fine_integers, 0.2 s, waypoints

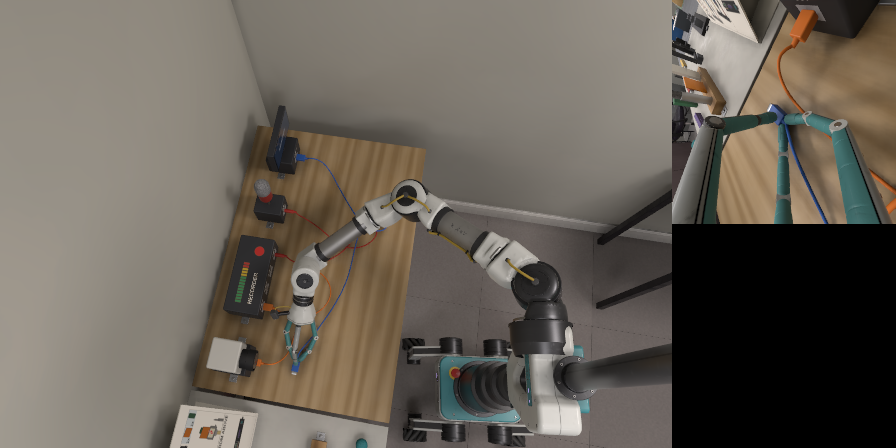R 634 -54 18, 10 73 -67, -10 -67 -74, 10, tips 0 -18 199, 8 3 200, -8 3 200. Camera 454 59 1619, 5 -32 -95, -100 -4 -4
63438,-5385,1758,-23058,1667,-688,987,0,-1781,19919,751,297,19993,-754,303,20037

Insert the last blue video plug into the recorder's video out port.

63531,-5803,4915,-23058,1669,-693,0,0,-1801,19925,103,207,19793,-83,157,19810
